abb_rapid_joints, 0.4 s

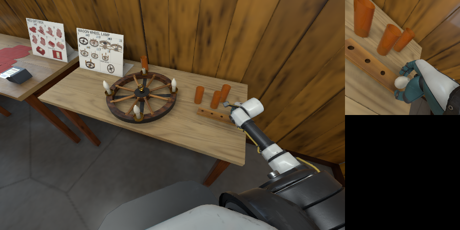R joints -4 44 91 19 -58 45, 422 -538 851, 0 0 -100, 81 -59 0, 47, tips 15 16 124, 24 78 125, 6 78 125, -10 40 66, -21 39 60. Torso joints 407. Base. Camera 66 -31 1503, 59 -21 -78, -34 -94 0
MoveAbsJ [-3.9,44.4,91.2,18.9,-57.9,44.9], vmax, fine, tool0;
g_MoveTo 47.3;
Set_thumb [15.2,15.8,124.0];
Set_index [24.3,77.7,125.4];
Set_middle [6.0,78.4,125.2];
Set_ring [-9.9,40.2,66.2];
Set_little [-21.1,38.8,59.8];
Set_torso [406.7];
Set_base [0.0,0.0,0.0];

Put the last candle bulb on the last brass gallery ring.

g_MoveTo 36.8;
Set_thumb [15.2,20.8,124.0];
Set_index [23.3,72.7,125.5];
Set_middle [6.0,72.5,125.2];
Set_ring [-9.9,40.5,65.8];
Set_little [-20.8,38.7,59.9];
Set_base [0.1,0.1,0.0];
